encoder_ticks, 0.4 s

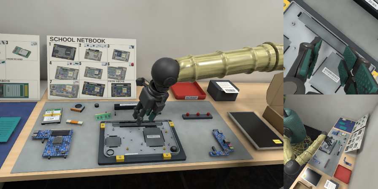R joints 103 42 77 123 -103 -74 74, 668 -68 85, 33 8 -94, 16 -99 -3, 43. Torso joints 544. Camera 135 186 540, 78 -35 -52, -36 -93 8
3222,2531,2921,3453,876,1211,2895,43,544

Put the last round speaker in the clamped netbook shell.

3202,2427,2926,3287,872,1261,2796,43,542
